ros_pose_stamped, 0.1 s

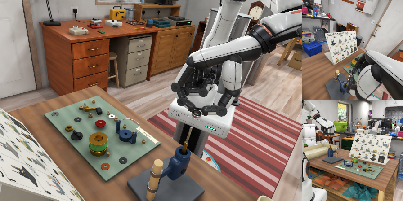R 604 57 258, 29 4 -96, 11 -99 -1, 3, tips 24 48 155, 26 82 157, 10 63 94, -14 59 84, -31 58 76. Base. Camera 1015 96 520, -79 -30 -53, -43 89 15
pose: {position: {x: 0.6042, y: 0.0573, z: 0.2584}, orientation: {x: -0.988, y: -0.054, z: -0.148, w: 0.012}}
gripper: {position: 0.0034}
thumb: {thumb_x: 0.0243, thumb_y: 0.0477, thumb_z: 0.1550}
index: {index_x: 0.0255, index_y: 0.0823, index_z: 0.1567}
middle: {middle_x: 0.0095, middle_y: 0.0627, middle_z: 0.0942}
ring: {ring_x: -0.0144, ring_y: 0.0591, ring_z: 0.0841}
little: {little_x: -0.0305, little_y: 0.0578, little_z: 0.0765}
base: {forward: 0.0000, left: 0.0000, turn_left: 0.000}

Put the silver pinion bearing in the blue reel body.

pose: {position: {x: 0.6051, y: 0.0548, z: 0.2579}, orientation: {x: -0.978, y: -0.053, z: -0.203, w: 0.019}}
gripper: {position: 0.0003}
thumb: {thumb_x: 0.0253, thumb_y: 0.0527, thumb_z: 0.1530}
index: {index_x: 0.0265, index_y: 0.0773, index_z: 0.1547}
middle: {middle_x: 0.0095, middle_y: 0.0627, middle_z: 0.0922}
ring: {ring_x: -0.0144, ring_y: 0.0601, ring_z: 0.0821}
little: {little_x: -0.0305, little_y: 0.0578, little_z: 0.0745}
